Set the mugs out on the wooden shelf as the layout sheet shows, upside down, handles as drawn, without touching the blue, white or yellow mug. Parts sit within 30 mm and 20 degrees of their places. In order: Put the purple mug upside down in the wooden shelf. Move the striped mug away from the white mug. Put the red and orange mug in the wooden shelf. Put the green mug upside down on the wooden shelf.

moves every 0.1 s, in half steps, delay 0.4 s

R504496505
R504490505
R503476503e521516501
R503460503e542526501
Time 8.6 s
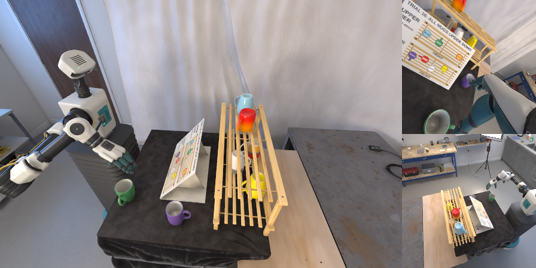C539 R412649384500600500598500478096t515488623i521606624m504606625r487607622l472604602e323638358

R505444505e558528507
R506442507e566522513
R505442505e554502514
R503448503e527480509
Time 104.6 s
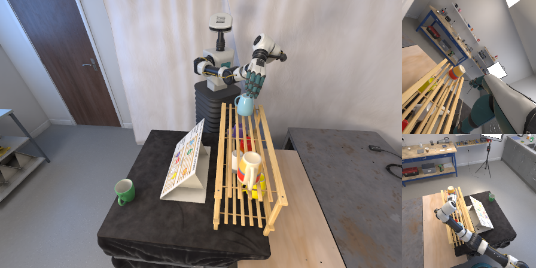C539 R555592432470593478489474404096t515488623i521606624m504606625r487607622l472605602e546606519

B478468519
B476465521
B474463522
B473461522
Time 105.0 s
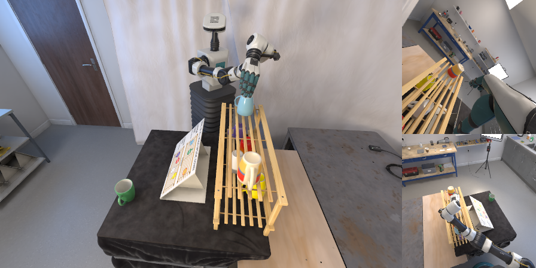C539 R549592433472593477492474404096t515488623i521606624m504606625r487607622l472605602e537607520

B472460523
B472460523
B472460523
B474461523
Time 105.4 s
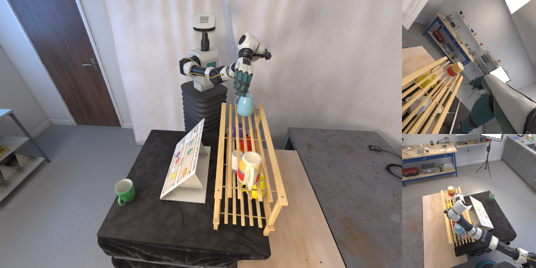C539 R541592436473593475498474403096t515488623i521606624m504606625r487607622l472605602e525606522

B475463522
B476466520
B477468519
B480471517
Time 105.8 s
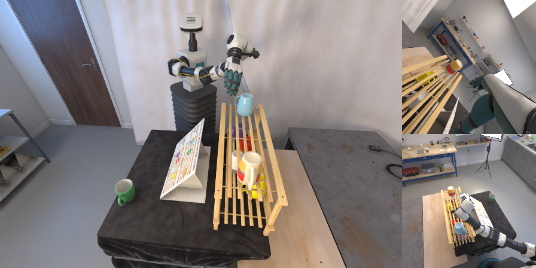C539 R531592439475593474505474404096t515488623i521606624m504606625r487607622l472605602e510606523

B482474515
B485479512
B488483510
B491487507
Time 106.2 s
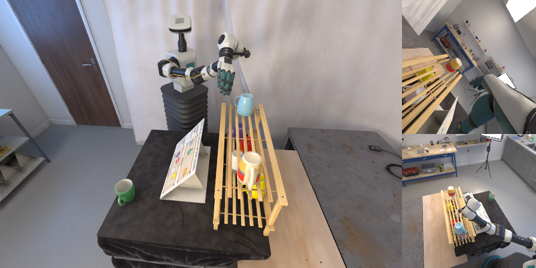C539 R524592440477593472511474404096t515488623i521606624m504606625r487607622l472605602e497606524

B495493504
B498498502
hold
hold
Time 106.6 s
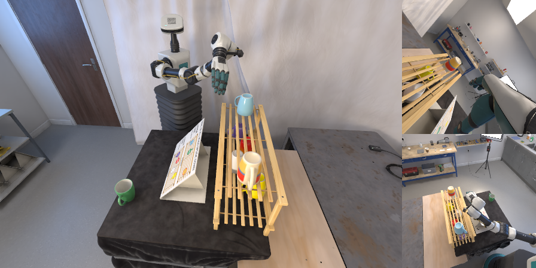C539 R519592441478593471515474405096t515488623i521606624m504606625r487607622l472605602e489606523

hold
hold
R497504476494490490500t500498499i500503499m500502499r500503499l500502499
R502512448487480481500
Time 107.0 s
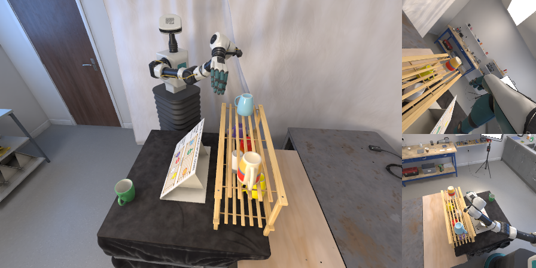C539 R518592442478593471516474405096t515488623i521606624m504606625r487607622l472605602e487606523

R501526430485476477500t500498499m500502499r500502499
R495534424483476475500
R487540421481478475500
R479544421479482475500
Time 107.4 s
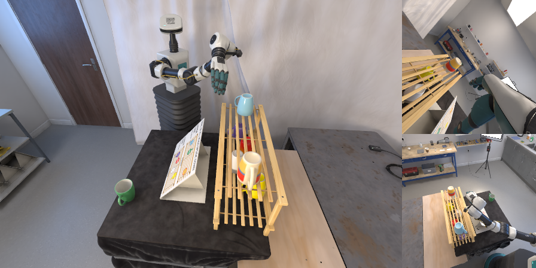C539 R519592440481593469518472406096t515487623i521606624m504607625r487607621l472605602e486608522

R471552425479484475500
R463558429481486475500
R455562434483488475500
R446562438483490477500
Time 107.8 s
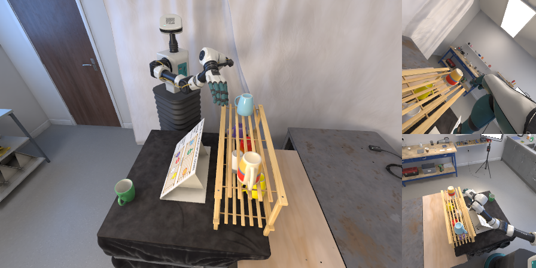C539 R518600422503590457527458414096t515485622i521608623m504609624r487609621l472606601e479619515

R440564446485492479500
R434562451487492477500
R428562457487492477500
R421556463487492477500
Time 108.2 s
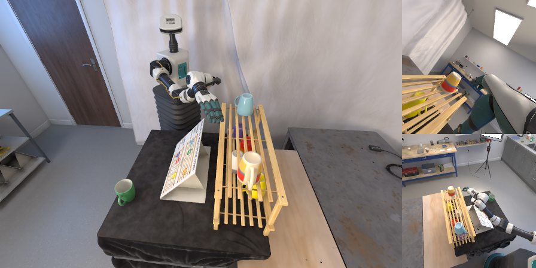C539 R512612406523581447527442423096t515485622i521608623m504609624r487609621l472606601e466635508

R413552469487492475500
R407546476487492473500
R403542482487494471500
R400534488487494469500
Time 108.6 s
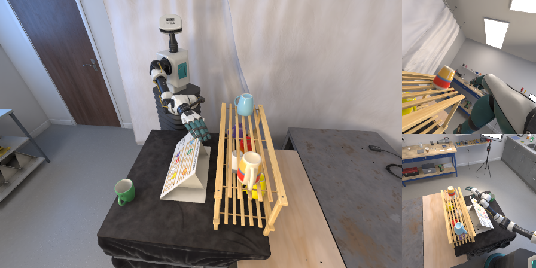C539 R499626394539571441521431431096t515485622i521608623m504609624r487609621l472606601e449648504

R398528496489496470500
R400524500491498470500
R420518505495500474500
R440512506499502480500
